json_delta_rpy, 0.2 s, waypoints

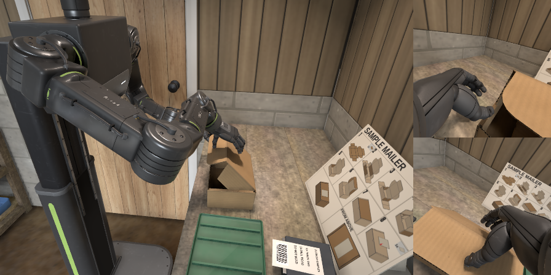R 457 62 998, -2 28 -96, 100 7 0, 70, tips 13 -2 104, 18 80 106, 3 80 105, -11 81 102, -23 81 89. L 417 195 937, 70 -36 -62, -49 -87 -6, 30, tips 13 -18 105, 17 -61 106, 3 -60 105, -11 -61 102, -23 -63 91. Base. Camera 465 -686 1440, -9 87 -48, 99 11 2

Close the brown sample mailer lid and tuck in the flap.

{"right": {"position": {"x": -0.1, "y": 0.4, "z": -1.5}, "rotation": {"roll": -0.1, "pitch": -0.1, "yaw": 0.0}, "grip": 0.85, "thumb": {"thumb_x": -1.0, "thumb_y": 1.9, "thumb_z": 0.0}, "index": {"index_x": 0.0, "index_y": 0.2, "index_z": 0.0}, "middle": {"middle_x": 0.1, "middle_y": -0.4, "middle_z": -0.1}, "ring": {"ring_x": 0.1, "ring_y": -0.5, "ring_z": -0.1}, "little": {"little_x": -0.8, "little_y": 0.0, "little_z": 0.0}}, "left": {"position": {"x": -19.3, "y": 43.2, "z": 4.4}, "rotation": {"roll": 0.1, "pitch": -0.1, "yaw": 0.0}, "grip": 0.38, "thumb": {"thumb_x": -0.2, "thumb_y": -0.3, "thumb_z": 0.0}, "index": {"index_x": 0.1, "index_y": -0.5, "index_z": -0.5}, "middle": {"middle_x": 0.0, "middle_y": -0.1, "middle_z": 0.0}, "ring": {"ring_x": 0.0, "ring_y": 0.3, "ring_z": -0.2}}}
